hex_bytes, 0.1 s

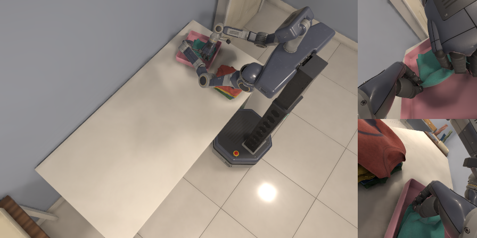R 245 1696 1247, -6 100 -2, -56 -5 -82, 0, tips 14 39 124, 20 46 124, 4 51 126, -13 47 122, -28 49 110. L 114 1696 1311, -1 100 9, -26 8 -96, 0, tips 15 -36 125, 21 -50 126, 4 -49 127, -12 -47 122, -28 -49 109. Base. Camera 1747, 2 91 41, 100 -2 0

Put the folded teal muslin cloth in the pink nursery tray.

7FE82A83B800800800FFF8008008008008008008008008008008008008008008007F983782F800800800FFF800800800800800800800800800800800800800800800800800800
